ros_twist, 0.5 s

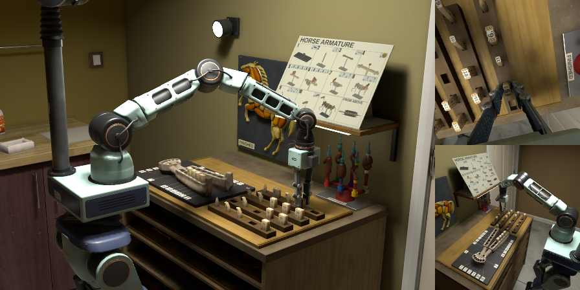R 613 -245 58, 0 0 -100, 100 3 0, 28. Base. Camera -711 -1538 767, 57 77 -27, 80 -60 1

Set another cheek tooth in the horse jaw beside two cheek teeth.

twist: {linear: {x: -0.001, y: 0.000, z: 0.000}, angular: {x: 0.00, y: 0.00, z: 0.00}}
gripper: {position: 0.000}
cmd_vel: {linear: {x: 0.000, y: 0.000}, angular: {z: 0.000}}
